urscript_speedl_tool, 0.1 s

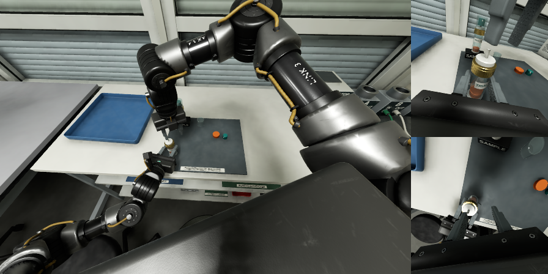R -133 446 354, -3 100 4, 90 1 44, 53. L -158 531 345, 23 21 95, 97 -1 -23, 36. Head -20 53. Camera 1391, 0 80 60, 100 0 0

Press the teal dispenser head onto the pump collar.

speedl(in_tool([0.000, 0.091, 0.026, -0.03, 0.07, 0.75]), a=5) # right
rq_move(133) # right
speedl(in_tool([0.000, 0.000, 0.000, 0.00, 0.00, 0.00]), a=5) # left
rq_move(252) # left
set_head([0.00, 0.00])
